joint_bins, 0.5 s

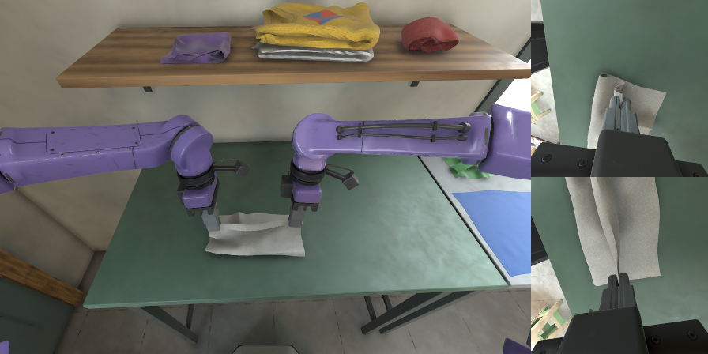R joints 122 30 60 107 -26 -87 -5, 413 -69 55, -22 10 -97, 97 3 -22, 2. L joints 121 42 62 113 96 91 -55, 403 118 54, -22 -11 -97, 98 2 -22, 2. Torso joints 604. Base. Head 0 48. Camera 129 0 519, 67 0 -74, 0 -100 0

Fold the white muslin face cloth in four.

114 121 126 110 137 120 120 14 116 120 125 110 134 131 114 0 128 128 128 128 128 128
